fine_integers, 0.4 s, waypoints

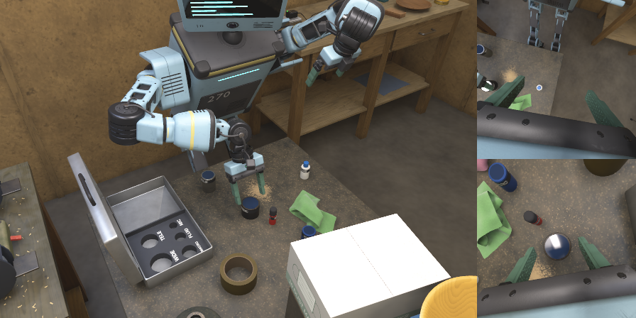R 541 -177 81, 37 -1 -93, 0 -100 1, 76. L 464 134 363, -42 -1 -91, -1 100 -1, 110. Base. Camera 1238 -627 930, -66 39 -65, 51 86 0
54106,-17732,8145,30785,-2,5867,7600,46414,13375,36327,158,-27073,113,11000,0,0,0

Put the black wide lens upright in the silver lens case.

54146,-17702,4586,30801,16,5931,7600,46377,13342,36336,160,-27071,116,11000,-4,5,-1
